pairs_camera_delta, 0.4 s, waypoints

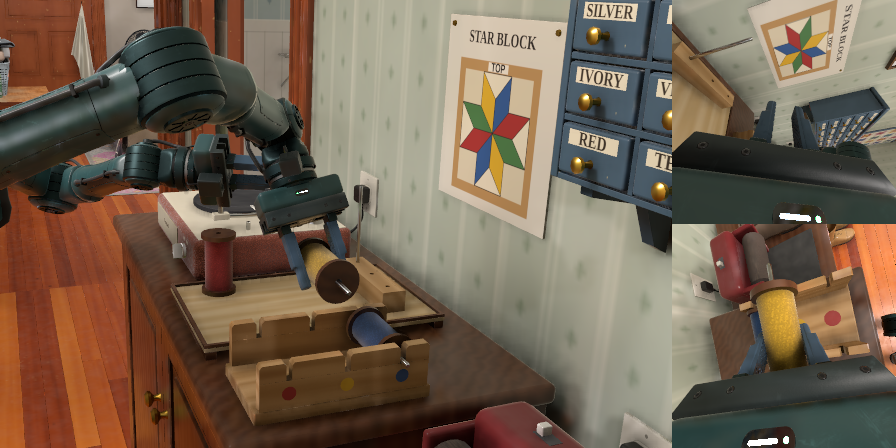R -16 65 1015, 31 94 -15, -92 26 -30, 44. L -94 -77 1221, 100 6 -7, 0 -72 -70, 24. Base. Camera 500, 4 -96 -28

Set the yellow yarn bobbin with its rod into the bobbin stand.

R: position x=+6 y=+47 z=+2 rotation rx=+0.1 ry=+0.0 rz=-0.1 grip=-10 | L: position x=+10 y=-15 z=+48 rotation rx=+20.3 ry=-1.7 rz=+8.5 | base forward=+0 left=+0 turn_left=+0.0
